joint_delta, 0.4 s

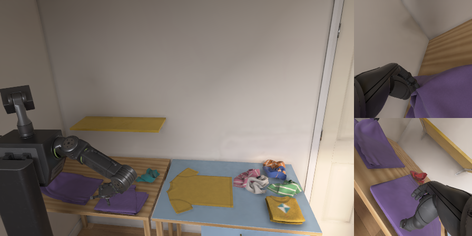R joints -53 65 -18 129 -43 -33 90, 239 -271 892, 17 4 -98, 96 21 18, 57, tips 13 4 104, 18 74 106, 4 74 105, -11 75 102, -23 76 91. L joints 3 11 -9 100 -25 -73 54, 505 286 911, 11 11 -99, -74 -65 -16, 0, tips 10 -44 100, 19 -42 104, 6 -45 105, -11 -39 102, -23 -41 92. Torso joints 880. Base. Camera -989 -876 1906, 93 12 -36, 11 -99 -5

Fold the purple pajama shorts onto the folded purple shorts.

R500500500500500500500501t500500500i500500500m500500500r500500500l500500500 L498500497504498502500500t507477484i497518491m498510495r500499500l500501500
